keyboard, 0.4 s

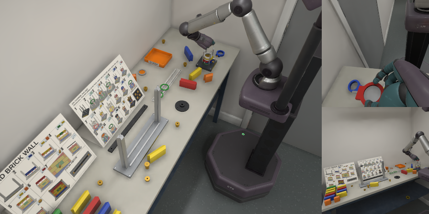R 301 1077 1462, 26 70 67, 84 17 -51, 23, tips 15 21 124, 16 73 125, 7 45 63, -11 43 57, -22 42 51. Base. Camera 1258, 0 76 65, 100 0 0

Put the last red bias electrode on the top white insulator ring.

> d2 f4 s3 e1 x15 thumb -1 -13 6 index -2 13 5 ring 0 0 -1
